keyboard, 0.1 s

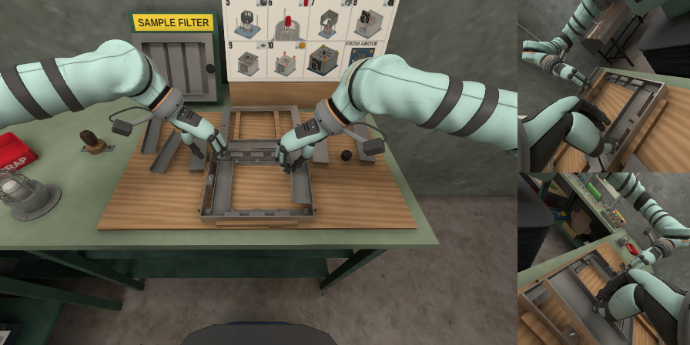R 66 341 275, -3 100 0, -100 -3 -3, 0, tips 13 34 104, 18 44 105, 4 43 106. L -111 343 311, 4 100 1, -99 3 17, 22, tips 13 -22 104, 18 -57 105, 3 -57 105. Base. Head 0 40. Camera 424, 0 79 61, 100 0 0

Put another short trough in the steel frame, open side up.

R> a4 f5 w1 L> a23 f1 w16 j1
